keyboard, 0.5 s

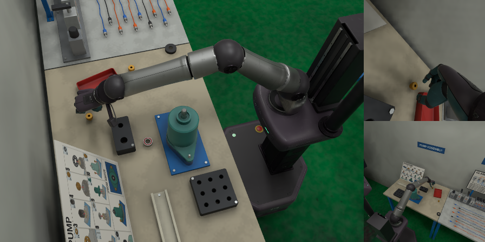R -285 1104 651, -6 94 33, -98 0 -19, 21, tips 15 22 125, 15 71 126, 6 44 74, -10 40 66, -22 39 60. Base. Camera 2022, 4 87 49, 100 -4 0

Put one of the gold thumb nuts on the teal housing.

> a4 f10 w1
